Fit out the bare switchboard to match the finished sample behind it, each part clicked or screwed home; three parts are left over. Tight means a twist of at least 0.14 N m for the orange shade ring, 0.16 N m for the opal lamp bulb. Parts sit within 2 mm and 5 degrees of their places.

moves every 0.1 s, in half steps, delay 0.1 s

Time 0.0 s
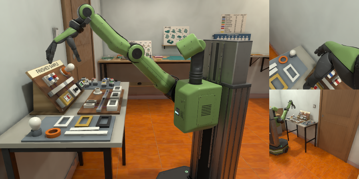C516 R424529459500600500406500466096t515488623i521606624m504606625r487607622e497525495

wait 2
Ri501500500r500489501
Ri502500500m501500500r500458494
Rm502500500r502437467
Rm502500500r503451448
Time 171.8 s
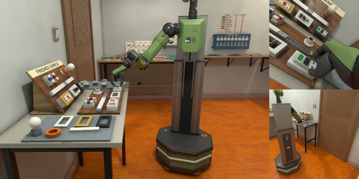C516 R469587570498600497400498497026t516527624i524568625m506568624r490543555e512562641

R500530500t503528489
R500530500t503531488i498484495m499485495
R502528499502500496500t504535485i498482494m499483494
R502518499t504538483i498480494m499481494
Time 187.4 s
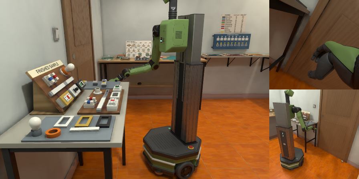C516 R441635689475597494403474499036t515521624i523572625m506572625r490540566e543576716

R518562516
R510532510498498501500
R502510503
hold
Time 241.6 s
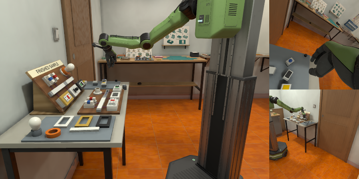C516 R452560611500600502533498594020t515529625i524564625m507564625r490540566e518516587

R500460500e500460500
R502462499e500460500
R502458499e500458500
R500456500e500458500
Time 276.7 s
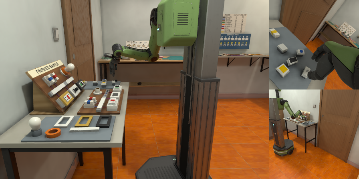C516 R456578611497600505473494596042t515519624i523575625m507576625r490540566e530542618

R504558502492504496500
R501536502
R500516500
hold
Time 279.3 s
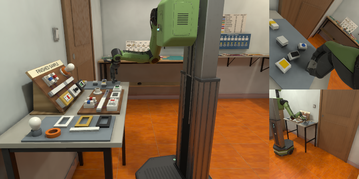C516 R457585612500600502475498597027t515529624i524570625m507570625r490540561e532544615

R500488500
R500496500500500500500t503525491m499486496r500501498
hold
hold
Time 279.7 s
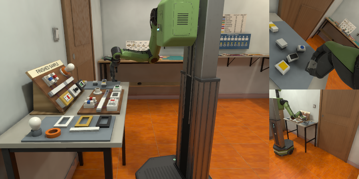C516 R457582612500600504475496597026t515529624i524570625m506570625r490541558e531544616

R499470498503496505500r500501499
R493440493507490510500
R472430470503478508500
R447436447497466502500r500501499
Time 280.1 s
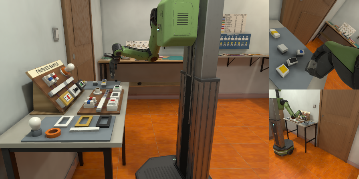C516 R455574611495600507470492595026t515529624i524570625m506570625r490542557e530542618

R431442431494458499500
R427446422493454497500
R430448419493454497500
R435448423496454498500
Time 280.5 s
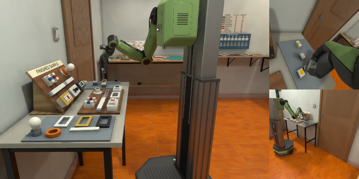C516 R440561595495600501442497581026t515529624i524570625m506570625r490543556e518546609

R449458436499460498500
R462468451499470498500
R479482473500484500500
hold
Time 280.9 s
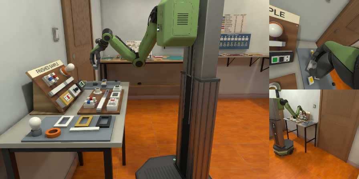C516 R430553583497600498423499563026t515529624i524570625m506570625r490543556e505549596

hold
hold
B499500500
R501500497500500500500 B492500497
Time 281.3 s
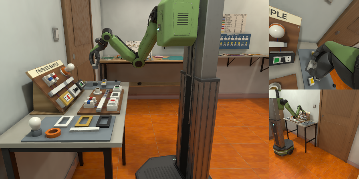C516 R430552582497600498422498563026t515529624i524570625m506570625r490543556e504549595

B478500491
R506498501 B463501484
B452501479
B446501478
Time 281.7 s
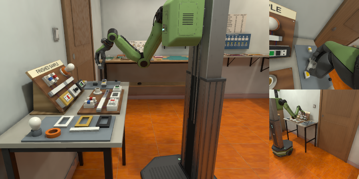C516 R443553589497600498424499565026t515529624i524570625m506570625r490543556e515549598

B444501478
B449501479
B458501482
B471501488
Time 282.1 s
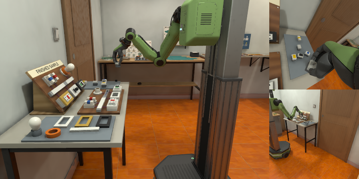C516 R471552600496600499428498570026t515529624i524570625m506570625r490543556e543549605

B486500495
B497500507
B501500520
B501500534
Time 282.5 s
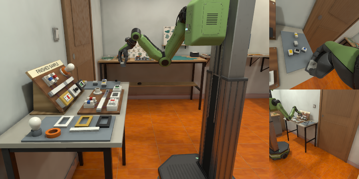C516 R476553601496600499429498570026t515529624i524570625m506570625r490543556e552549607

R502498499 B500500547
B500500558
R499498496 B500500566
B500500570
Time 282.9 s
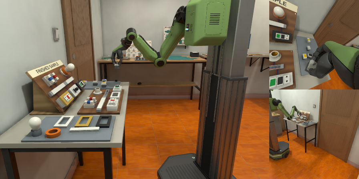C516 R467552581497600498419498558026t515529624i524570625m506570625r490543556e542549599

B500500571
B500500569
B500500564
R500500500500500500500 B500500554
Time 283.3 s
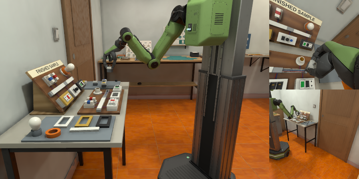C516 R459552551497600497408499540026t515529624i524570625m506570625r490543556e528549584

B500500543
B500500529
R501500502 B500500514
R502500503
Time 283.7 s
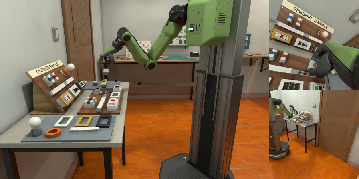C516 R457553534498600497404499529026t515529624i524570625m506570625r490543556e521549574

hold
hold
hold
hold
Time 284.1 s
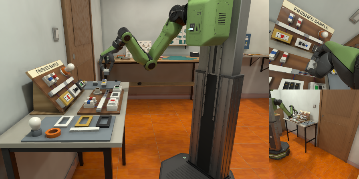C516 R457553534498600497404499529026t515529624i524570625m506570625r490543556e521549573

R500506500e500506500
R500520500e500520500
R500536500e500534500
R500548500500500500500e504542502
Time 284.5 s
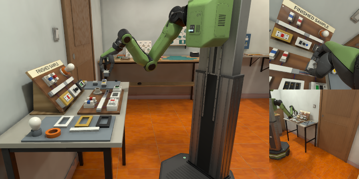C516 R457556534498600497404499529026t515529624i524570625m506570625r490543556e522551574

R500550500e504544502
R502546499e503544501
R502542499e500542500
R500540500m500486494e499542498
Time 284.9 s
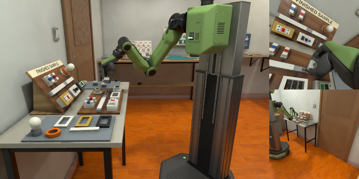C516 R458567534498600497404499529026t515529624i524570625m506570625r490543556e522560574

R499534498e495540496
R499520498e491532494
hold
hold
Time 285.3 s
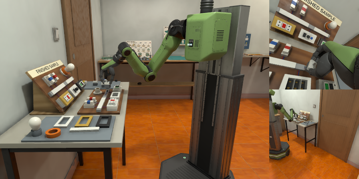C516 R457573534498600497404499529026t515528624i524570625m507570625r490543556e521569573

hold
R501502502
hold
R508500497502494499500
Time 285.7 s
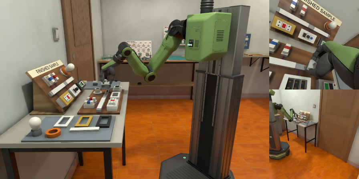C516 R457572534498600497404498529026t515528624i524570625m507570625r490543556e521569573

R525500490506484501500
R541504482507472500500
R552514477508466502500
R549526479506468501500
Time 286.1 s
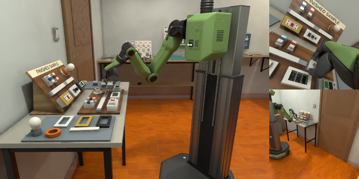C516 R464573532497600501401497514026t515528624i524570625m507570625r490543556e524571573

R531540486502480499500
R514538493499490498500
R503520498
hold
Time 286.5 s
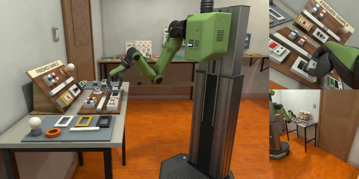C516 R469580530497600502400497501026t515528624i524570625m507570625r490543556e534575575

hold
R502500499
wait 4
R499502498
R499504498
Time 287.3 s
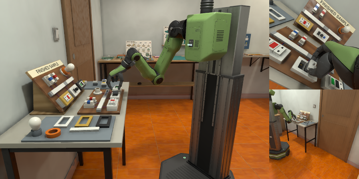C516 R469580529497600502400497501026t515528624i524570625m507570625r490543556e534575575

R499506498
R500508500
R500508500
R500508500
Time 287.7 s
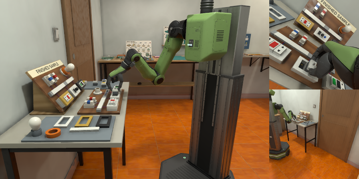C516 R469582529498600502400497501026t515528624i524570625m507570625r490543556e535575575

R500508500500500500500
R500508500
hold
hold
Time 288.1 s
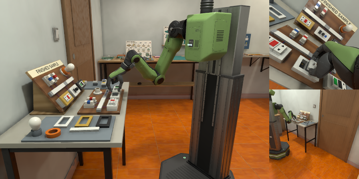C516 R469584529498600501400498501026t515528624i524570625m507570625r490543556e536575576

hold
Rt505536484i497481494m498480491
R502502499t506538482i497479494m498478490
R500510500t506540481i497478493m499477490
R501518502499500498500
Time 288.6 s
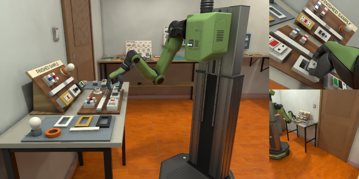C516 R469584529497600501400497500026t516529624i523570625m506570625r490543556e536575576

R501520502t505538482
R500520500t504537484i499480494m498480492
R500522500499500498500t504534485i499482494m498482492
R501526502t504533486i499483495m498483493
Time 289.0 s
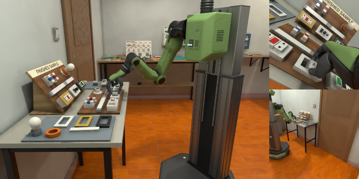C516 R469587529498600500400498500026t515528624i523569625m507569624r490543556e538576577

Rt504531487i498484495
Rm499484495
R499516503t504532487i499483495
R499508503t504534486i499482495m500483495
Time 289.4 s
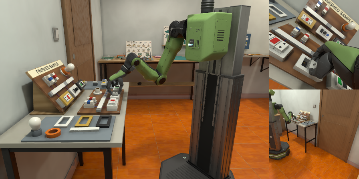C516 R469587529497600500400497500026t515529624i523569625m506569624r490543556e538576577

R501500502t505535484i499481494m500482494
R501494502502500499500
R501494502t504534485i498482495m499483494
Rt503534486
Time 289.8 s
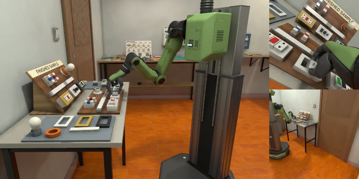C516 R469587529498600501400498500026t516528624i524569625m507569624r490543556e538576577

Rt503533486i498483495m499484494
Rt502531487i498484495
Rt501524492i498488497m499488496
R502498499t500508498i499496499m499496499
R503500501t500499500i500501500m500501500
Rt500498500i500502500m500502500
R500494500t500497500i500503500m500503500
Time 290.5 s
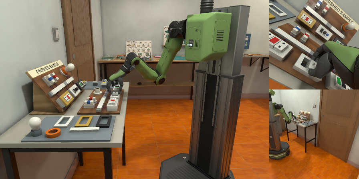C516 R469587529498600501400498500030t516527624i524571625m507571625r490543556e538576577

R500464500503502501500t500496500i500503500m500503500
R498434504504504502500t500492500i500506500m500506500r500498504
R485432527511510505500t499494500i500502500m500503500r500497506
R470446559516516506500m499500500r500498507
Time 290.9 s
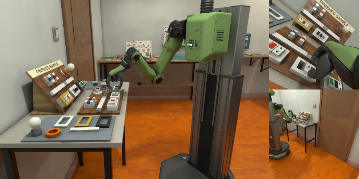C516 R469578531497600503400497502041t516521624i524576625m507576625r490541558e533575575

R460468590521524505500r500500506
R455488608525530505500m500499500r500500504
R456498617525532505500
R458498619523534506500
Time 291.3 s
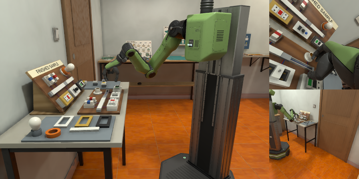C516 R460572551496598520403491521042t515518624i524576625m506575625r490540565e524566586

R461498621523536506500
R465498623523538506500
R468496624520540508500
R471496624518544509500
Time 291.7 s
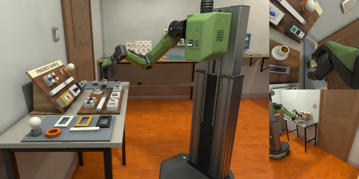C516 R452572578500593537412482544042t515518624i524576625m506575625r490540566e520553602

R474496625515548511500
R474496625510552515500
R475496616505556518500
R477496605502556521500
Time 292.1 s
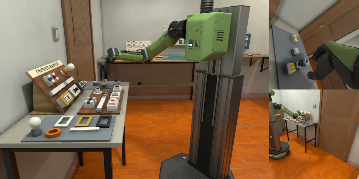C516 R445571605507589545437469571042t515518624i524576625m506575625r490540566e518543610

R481496593499556523500
R485496581495554525500
R485496566491554526500
R485496556488554525500
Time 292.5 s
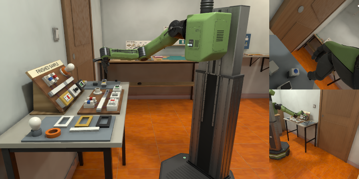C516 R441570624509592538477464591042t515518624i524576625m506575625r490540566e513539609

R486498543485554525500
R487498531483552524500
R487498516479550522500
R487496506476550519500
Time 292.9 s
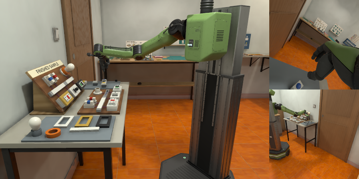C516 R438570633505597523522476595042t515518624i524576625m506575625r490540566e505536603

R488498493474548515500
R490498482472544512500
R492498474471534508500
R495498472475526503500
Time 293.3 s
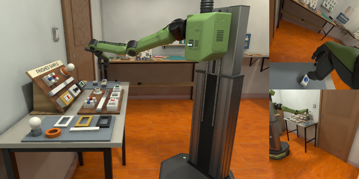C516 R435570630499600502555499584042t515518624i524576625m506575625r490540566e495528594

R499498481486514500500
R500498493496504501500
R500500500
hold
R502504499
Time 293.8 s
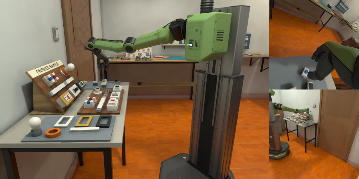C516 R435570626498600493562507578042t515518624i524576625m506575625r490540566e491522590

R504530495506500498500
R510560490512502497500
R509576489511502498500
R507576488507500500500
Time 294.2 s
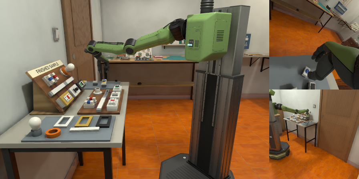C516 R436576626500600497563503578042t515518624i524576625m506575625r490540566e492526589

R504558492
R502536496501500502500
R500516500
hold
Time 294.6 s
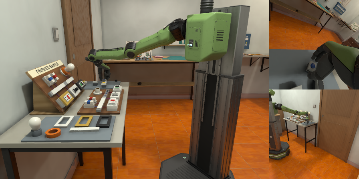C516 R437589624499600500563500578042t515518624i524576625m506575625r490540566e493531586

hold
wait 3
R499498498
hold
hold
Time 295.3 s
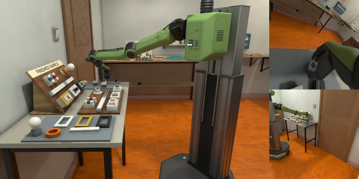C516 R437590624499600500563501578042t515518624i524576625m506575625r490540566e493531586

hold
Rt500508500i500492500m500492500
Rt500502500i500498500m500499500
Rt501511498i499494499m500495499r500500499
Rt500503500i500495500m500495500r500500501
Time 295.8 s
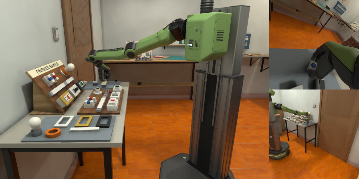C516 R437590624499600500563501578034t515523624i524571625m506572625r490540566e493531586

Ri500496500m500496500r500500501
Rt500503500i500499500m500499500
Rt501516496i499495498m500496498r500500497
R500500500t502526492i499490497m499491496
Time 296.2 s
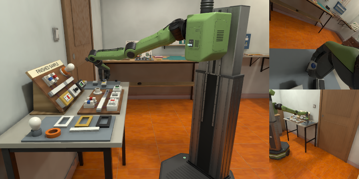C516 R437589624499600500563501578029t515525624i524569625m507569625r490540566e493531586

R498482504t503525491i499488496m499489495r500500497
R494452509498500501500t503525491i499485496m499486495r500500497
R490430514500494500500r500500497
R491422516504482499500r500500497
